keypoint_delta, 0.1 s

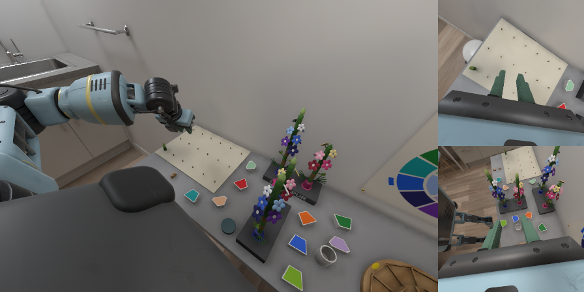R 306 193 100, -54 73 41, 61 0 79, 42. L -127 375 506, 14 87 48, 96 0 -29, 25. Base. Head 44 42. Camera 522, 0 67 74, 100 0 0

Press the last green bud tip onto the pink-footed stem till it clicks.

R500500500 L457528516502500499502500501 B500500500
